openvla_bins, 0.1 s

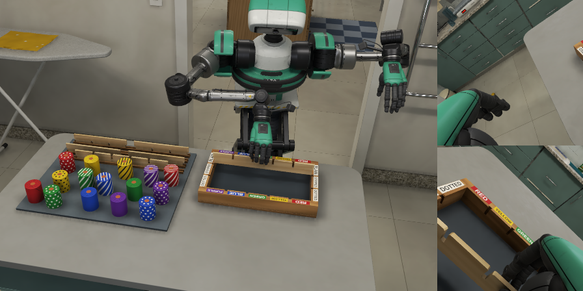R 163 52 1670, -3 86 51, -3 50 -86, 1, tips 16 38 124, 22 55 126, 5 54 125, -12 51 121, -28 51 109. L 581 -156 1644, -2 83 55, 1 -55 83, 96, tips 15 12 123, 21 -106 124, 4 -106 125, -13 -107 122, -28 -104 102. Base. Camera 1057, 2 -83 -55

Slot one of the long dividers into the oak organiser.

128 131 130 128 128 128 0 128 128 128 128 128 128 128 128 128 128 128 128 128 128 128 128 128 128 128 128 128 255 128 128 128 128 128 128 128 128 128 128 128 128 128 128 128 128 128 128
